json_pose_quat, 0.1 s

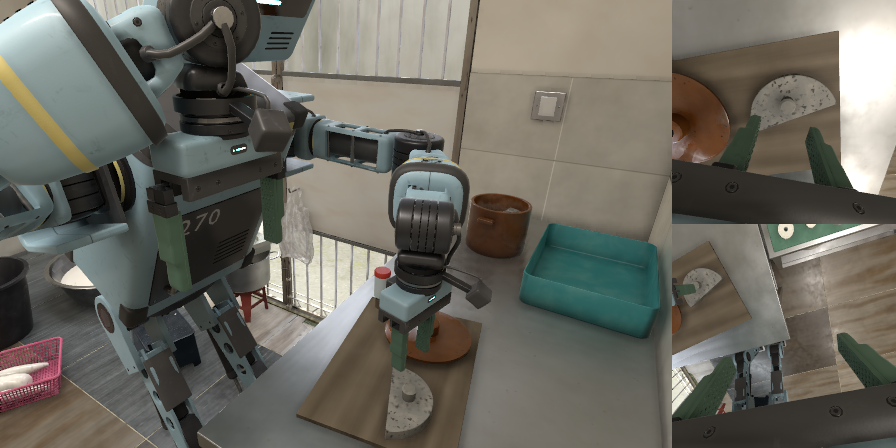R 432 -251 346, 0 0 -100, 0 -100 0, 110. L 536 -16 111, -1 0 -100, -19 -98 0, 50. Base. Camera 734 -499 540, -53 75 -40, 82 58 1
{"right": {"position": [0.432, -0.251, 0.346], "rotation": [0.000, -1.000, 0.000, -0.001], "gripper": 0.110}, "left": {"position": [0.536, -0.016, 0.111], "rotation": [0.000, -0.995, 0.095, 0.003], "gripper": 0.050}, "base": [0.000, 0.000, 0.000]}

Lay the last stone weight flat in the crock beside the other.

{"right": {"position": [0.432, -0.250, 0.346]}, "left": {"position": [0.536, -0.021, 0.100], "rotation": [0.001, -0.995, 0.095, -0.002]}}
